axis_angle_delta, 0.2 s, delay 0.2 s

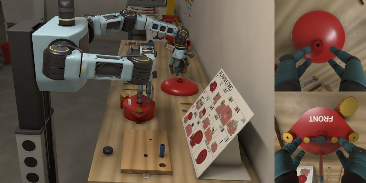R 367 138 100, -1 -1 -100, -1 100 -1, 87, tips 19 -52 131, 19 52 131, -19 51 131, -19 -51 131. L 561 474 103, 0 0 -100, -70 -71 0, 45, tips 19 30 131, 19 -30 131, -19 -30 131, -19 30 131. Base. Camera 340 -1209 733, 0 91 -41, 100 2 4

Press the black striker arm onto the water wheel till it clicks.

right position: -0.1 0.0 1.1; gripper: 8.7; thumb: 0.0 0.0 0.0; index: 0.0 0.0 0.0; middle: 0.0 0.1 0.0; ring: 0.0 0.0 0.0
left position: 0.0 0.0 0.0; rotation: 0.99 0.15 0.08 0.1; thumb: 0.0 0.0 0.0; index: 0.0 0.0 0.0; middle: 0.0 0.0 0.0; ring: 0.0 0.0 0.0
base: 0.0 0.0 0.0
